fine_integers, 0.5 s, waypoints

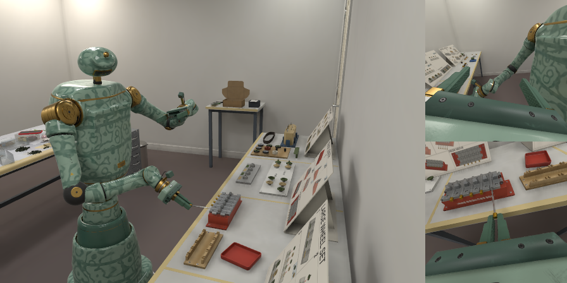R 548 -115 843, 85 0 -52, 0 -100 0, 8. L 361 107 1157, -10 -99 -7, -96 11 -25, 110. Base. Camera 1032 -1188 1469, -32 90 -28, 94 33 -1
54754,-11470,84323,27404,47,15312,796,36122,10683,115695,10383,-14874,12872,11000,0,0,0

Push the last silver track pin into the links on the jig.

55483,-11520,84362,27410,57,15310,0,36104,10686,115703,10381,-14879,12874,11000,0,-1,0
